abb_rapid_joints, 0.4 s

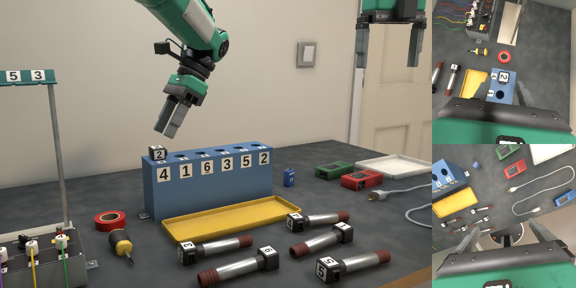R joints 102 27 -91 97 -79 93 -110, 579 -71 327, 0 0 -100, 0 -100 0, 110. L joints 99 30 -118 67 86 -94 -42, 712 363 191, -12 49 -86, 98 22 0, 56. Torso joints 684. Camera -44 450 344, 94 -25 -24, -26 -97 -1
T_ROB_R: MoveAbsJ [101.6,26.8,-91.2,96.9,-79.4,92.7,-109.7], vmax, fine, tool0;
T_ROB_R: g_MoveTo 110.0;
T_ROB_L: MoveAbsJ [98.7,29.8,-118.4,67.1,86.1,-93.6,-41.7], vmax, fine, tool0;
T_ROB_L: g_MoveTo 56.0;
Set_torso [683.9];

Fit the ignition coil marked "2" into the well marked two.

T_ROB_L: MoveAbsJ [98.5,29.7,-118.4,66.9,85.9,-93.1,-42.3], vmax, fine, tool0;
